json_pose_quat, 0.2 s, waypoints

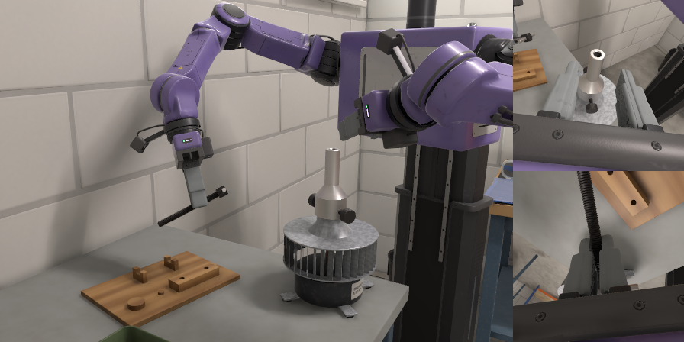R 582 -102 168, 4 41 -91, -43 -82 -38, 10. L 458 169 324, -35 -86 -38, -93 38 0, 42. Camera 1036 624 440, -61 -75 -24, -77 63 0
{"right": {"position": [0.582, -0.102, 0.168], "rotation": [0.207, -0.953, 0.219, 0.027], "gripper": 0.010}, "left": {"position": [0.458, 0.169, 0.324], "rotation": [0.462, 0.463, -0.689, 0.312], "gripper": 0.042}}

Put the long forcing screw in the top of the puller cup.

{"right": {"position": [0.549, -0.049, 0.232], "rotation": [0.310, -0.894, 0.281, 0.158], "gripper": 0.000}, "left": {"position": [0.457, 0.170, 0.324]}}
